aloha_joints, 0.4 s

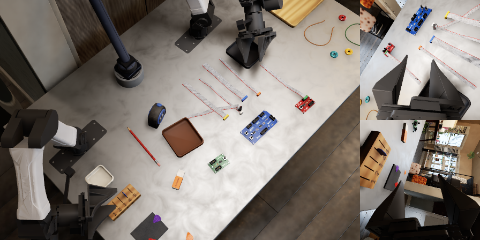R joints -51 15 118 79 16 -52, 307 -361 119, 65 72 -23, -8 37 93, 75. L joints -30 -24 151 28 43 81, 315 271 100, 61 -49 -62, -79 -34 -51, 51. Camera 684 -456 1246, -31 32 -90, 75 66 -3
[-0.531, -0.413, 2.632, 0.495, 0.750, 1.413, 0.68, -0.892, 0.268, 2.063, 1.382, 0.280, -0.903, 1.00]

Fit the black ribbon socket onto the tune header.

[-0.315, -0.356, 2.518, 0.555, 0.946, 1.309, 0.60, -0.668, 0.255, 1.988, 1.311, 0.406, -0.790, 0.96]
